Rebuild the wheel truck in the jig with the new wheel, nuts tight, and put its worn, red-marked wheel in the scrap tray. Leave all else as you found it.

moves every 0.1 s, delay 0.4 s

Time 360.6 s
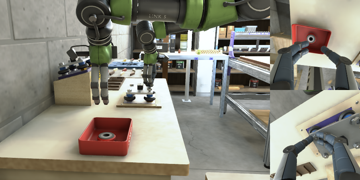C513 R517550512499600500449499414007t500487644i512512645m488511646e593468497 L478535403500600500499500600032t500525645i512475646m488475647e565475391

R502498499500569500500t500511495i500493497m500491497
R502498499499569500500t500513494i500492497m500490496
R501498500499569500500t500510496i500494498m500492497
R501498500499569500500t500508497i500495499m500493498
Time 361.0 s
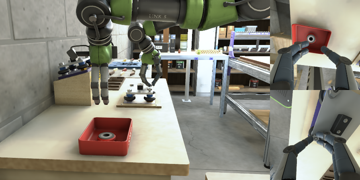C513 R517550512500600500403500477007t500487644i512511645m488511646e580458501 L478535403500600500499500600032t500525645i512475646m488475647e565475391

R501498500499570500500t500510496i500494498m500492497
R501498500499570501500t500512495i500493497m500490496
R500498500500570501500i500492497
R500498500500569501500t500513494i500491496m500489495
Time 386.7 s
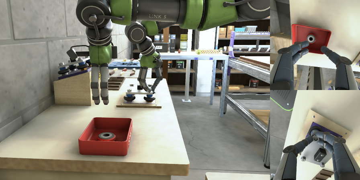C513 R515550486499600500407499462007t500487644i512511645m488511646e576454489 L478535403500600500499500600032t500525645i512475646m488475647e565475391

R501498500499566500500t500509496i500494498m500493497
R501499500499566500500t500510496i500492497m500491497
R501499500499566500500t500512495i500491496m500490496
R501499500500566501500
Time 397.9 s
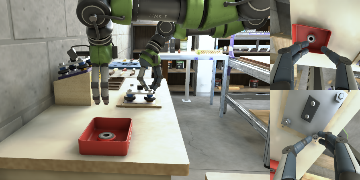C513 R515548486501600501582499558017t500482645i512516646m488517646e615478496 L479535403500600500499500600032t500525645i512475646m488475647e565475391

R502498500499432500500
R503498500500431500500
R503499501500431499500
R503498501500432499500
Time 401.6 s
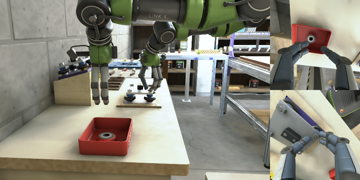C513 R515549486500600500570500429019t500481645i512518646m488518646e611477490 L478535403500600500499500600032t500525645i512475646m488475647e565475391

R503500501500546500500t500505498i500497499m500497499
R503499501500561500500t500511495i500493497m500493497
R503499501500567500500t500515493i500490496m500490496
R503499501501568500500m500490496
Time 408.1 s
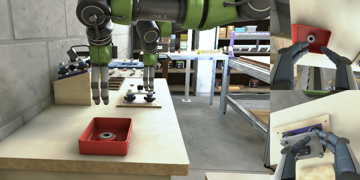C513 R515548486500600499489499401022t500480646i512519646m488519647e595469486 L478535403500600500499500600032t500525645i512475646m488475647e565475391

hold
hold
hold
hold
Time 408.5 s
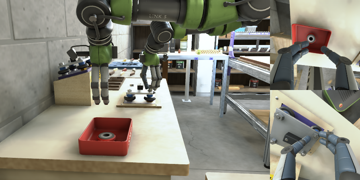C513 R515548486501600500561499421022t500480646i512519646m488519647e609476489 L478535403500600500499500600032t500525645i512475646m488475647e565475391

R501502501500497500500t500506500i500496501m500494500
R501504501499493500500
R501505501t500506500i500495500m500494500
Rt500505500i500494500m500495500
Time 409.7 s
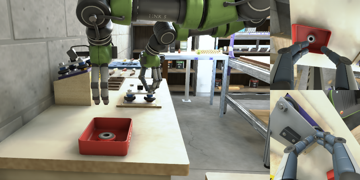C513 R514550487500600500573500432006t500488644i512511645m488512646e611477490 L478535403500600500499500600032t500525645i512475646m488475647e565475391

R503499500501568500500t500518491i500487494m500485493
R503499500501568499500t500519491i500486494m500484493
R503498500500568499500i500487494m500485493
R503498500500568499500t500518491
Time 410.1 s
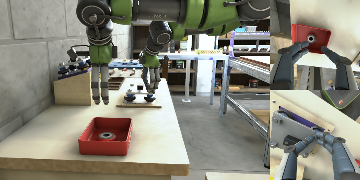C513 R515550487500600499539499408005t500489644i512511646m488511646e605474488 L478535403500600500499500600032t500525645i512475646m488475647e565475391

R503499500500568500500i500488495m500486494
R503499499499568500500
R503499499499568500500
R502500499499568500500
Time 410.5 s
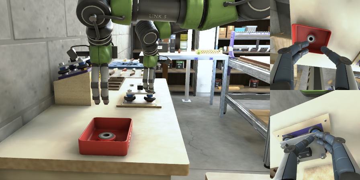C513 R515550487499600500462500407005t500489644i512510646m488511646e589465486 L478535403500600500499500600032t500525645i512475646m488475647e565475391

R502501499499568500500
R501501499499568499500
R501502499498569500500
R501502499498568500500
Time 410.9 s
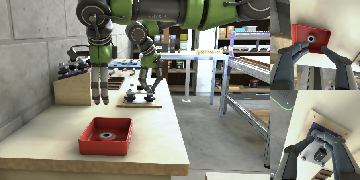C513 R516550486499600500408499462005t500489644i512511646m488511646e577455488 L478535403500600500499500600032t500525645i512475646m488475647e565475391

R501502500499567501500
R501502500499563500500
R501502500499555500500
R501502500498545500500
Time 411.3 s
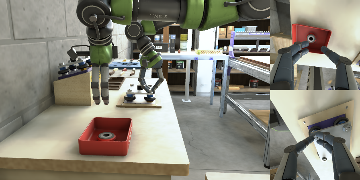C513 R516550486500600501408499538005t500489644i512510646m488511646e577455494 L479535403500600500499500600032t500525645i512475646m488475647e565475391

R501502500499538501500i500487494m500484493
R502502501499535501500
R502503501499535501500t500519491i500487494m500481491
R502503501499535501500t500519491i500487494m500479491
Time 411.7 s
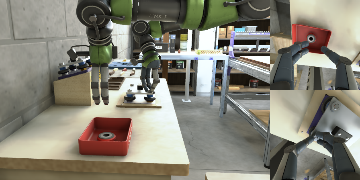C513 R515550485500600501457499590005t500489644i512510646m488512646e589466498 L478535403500600500499500600032t500525645i512475646m488475647e565475391

R502503501499535500500m500480492
R503503502500535500500m500478490
R503503502500535500500t500517492i500492496m500477489
R503505502500535500500i500493497m500480492
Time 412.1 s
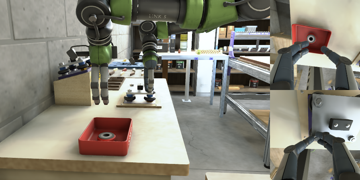C513 R515550485500600500498500600005t500489644i512509645m488513647e598471499 L478535403500600500499500600032t500525645i512475646m488475647e565475391

R503505502500535500500t500512494i500494497m500482492
R503505501500533500500t500511495i500496498m500483493
R504505501500523500500t500510496
Rt500509496m500483493
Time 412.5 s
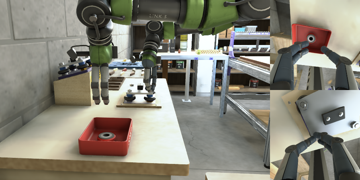C513 R514549485500600500537500593000t500494642i512504643m488514647e605475498 L479535403500600500499500600032t500525645i512475646m488475647e565475391

Ri500498499
Rt500509497m500484494
R504505500501501500500
Rt500508497
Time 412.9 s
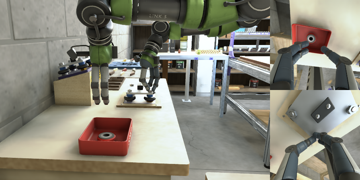C513 R514549485500600499568500573000t500495641i512503643m488515647e611477497 L478535403500600500499500600032t500525645i512475646m488475647e565475391

hold
Rt500507497i500499499m500484494
Rt500506498m500485495
Rt500503499i500499500m500492498
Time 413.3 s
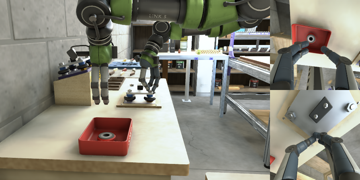C513 R514549485500600499571501571000t500495642i512503643m488515647e612477497 L478535403500600500499500600032t500525645i512475646m488475647e565475391

Rt500499500i500499500m500499500
Rt500498500i500501500m500501500
Rt500497500i500503500m500502499
R504501501t500496501i500505501m500504500
R504492501t500489502i500514502m500507499
R504479500t500475504i500528504m500514499
R503462500t500473503i500533503m500511499
R502452500t500484502i500523502
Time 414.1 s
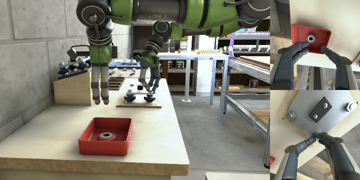C513 R514549486500600500571500570000t500494641i512503642m488517648e612477497 L478535403500600500499500600032t500525645i512475646m488475647e565475391

R502450501t500495501i500507501
R501457501i500498501
R501465501
R500476501
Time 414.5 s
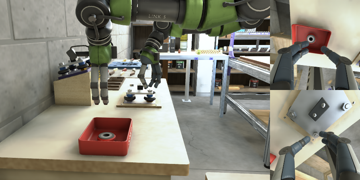C513 R515544485500600500571500570035t500474644i512525646m488528647e614478497 L478535403500600500499500600032t500525645i512475646m488475647e565475391

hold
hold
hold
hold
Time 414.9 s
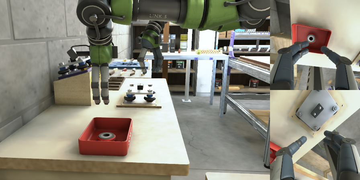C513 R515529485500600500571500570045t500469645i512532647m488531647e614478497 L479535403500600500499500600032t500525645i512475646m488475647e565475391

hold
hold
hold
hold
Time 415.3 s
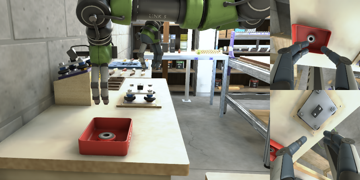C513 R515526486500600500571500570045t500469645i512531647m488531647e614478497 L478535403500600500499500600032t500525645i512475646m488475647e565475391

hold
R502499500
hold
hold
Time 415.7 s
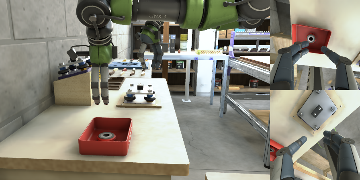C513 R515526486500600500571500570045t500469645i512531647m488531647e614478497 L478535403500600500499500600032t500525645i512475646m488475647e565475391

hold
hold
hold
hold
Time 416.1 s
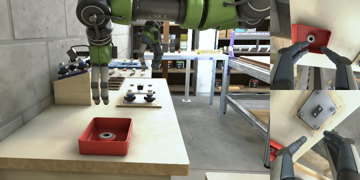C513 R515526486500600500571500570045t500469645i512531647m488531647e614478497 L478535403500600500499500600032t500525645i512475646m488475647e565475391

done
